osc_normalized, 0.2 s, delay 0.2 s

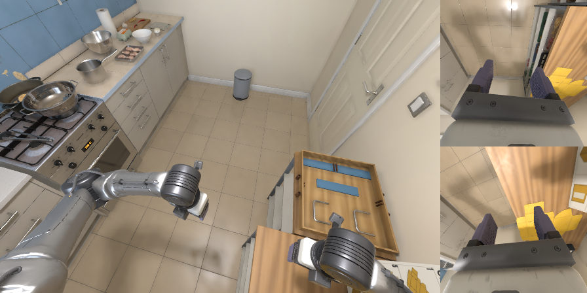R 335 -170 358, 0 0 -100, 0 -100 0, 70. L 335 170 358, 0 0 -100, 0 -100 0, 70. Base. Head 24 55. Camera 226 29 901, 53 23 -82, 40 -92 0

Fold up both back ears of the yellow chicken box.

[0.000, 0.000, 0.000, 0.000, 0.000, 0.000, -0.49, 0.000, 0.000, 0.000, 0.000, 0.000, 0.000, -0.49, -0.107, -0.036, -0.209, 0.000, 0.000]
